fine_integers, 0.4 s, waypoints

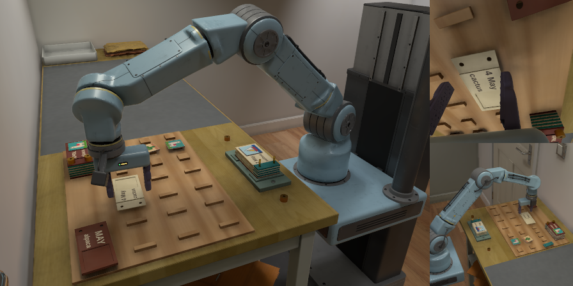R 673 98 827, 1 0 -100, 100 -5 1, 65. Camera 714 749 1247, -34 -83 -45, -92 38 -1
67293,9834,82709,22782,21568,141,6462

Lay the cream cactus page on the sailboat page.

67237,9924,80848,22774,21559,159,6462
